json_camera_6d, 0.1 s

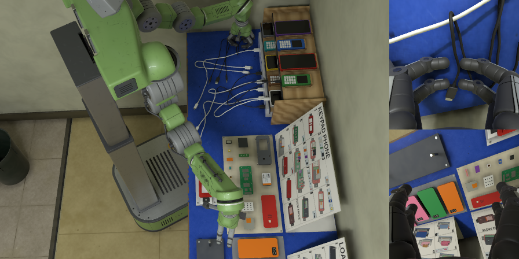R 121 323 1542, 7 46 88, 29 -86 43, 126, tips 18 -74 147, 18 74 147, -18 74 147, -18 -74 147. L 222 -410 2153, 5 50 86, -95 -23 19, 13, tips 18 15 130, 18 -14 131, -18 -14 131, -18 15 130. Base. Camera 2527, -6 -46 -88
{"right": {"position": [0.121, 0.323, 1.542], "rotation": [-0.955, -0.228, 0.190, 0.289, -0.857, 0.427], "gripper": 0.126, "thumb": [0.018, -0.074, 0.147], "index": [0.018, 0.074, 0.147], "middle": [-0.018, 0.074, 0.147], "ring": [-0.018, -0.074, 0.147]}, "left": {"position": [0.222, -0.410, 2.153], "rotation": [-0.294, 0.833, -0.469, -0.954, -0.229, 0.191], "gripper": 0.013, "thumb": [0.018, 0.015, 0.130], "index": [0.018, -0.014, 0.131], "middle": [-0.018, -0.014, 0.131], "ring": [-0.018, 0.015, 0.130]}, "base": [0.000, 0.000, 0.000]}

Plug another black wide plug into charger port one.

{"right": {"position": [0.122, 0.322, 1.542], "rotation": [-0.955, -0.228, 0.190, 0.289, -0.856, 0.428], "gripper": 0.126, "thumb": [0.018, -0.074, 0.147], "index": [0.018, 0.074, 0.147], "middle": [-0.018, 0.074, 0.147], "ring": [-0.018, -0.074, 0.147]}, "left": {"position": [0.222, -0.409, 2.155], "rotation": [-0.297, 0.832, -0.469, -0.954, -0.231, 0.193], "gripper": 0.010, "thumb": [0.018, 0.016, 0.130], "index": [0.018, -0.010, 0.130], "middle": [-0.018, -0.010, 0.130], "ring": [-0.018, 0.010, 0.130]}, "base": [0.000, 0.000, 0.000]}
